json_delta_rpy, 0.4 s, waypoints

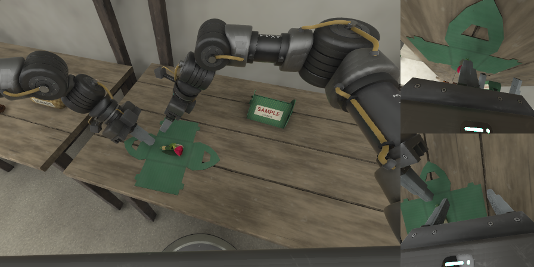R 529 94 47, 7 46 -88, 97 -24 -5, 86. L 444 146 38, -16 -63 -76, 97 -24 0, 0. Base. Head -1 53. Camera 125 -2 495, 60 -1 -80, -2 -100 0

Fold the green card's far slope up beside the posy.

{"right": {"position": {"x": 0.2, "y": 1.1, "z": -4.9}, "rotation": {"roll": 0.5, "pitch": -0.1, "yaw": -0.1}}, "left": {"position": {"x": -1.1, "y": -1.3, "z": -3.1}, "rotation": {"roll": -0.1, "pitch": -0.2, "yaw": 0.0}}, "base": {"forward": 0.1, "left": 0.0, "turn_left": 0.0}, "head": {"pan": 0.1, "tilt": 0.0}}
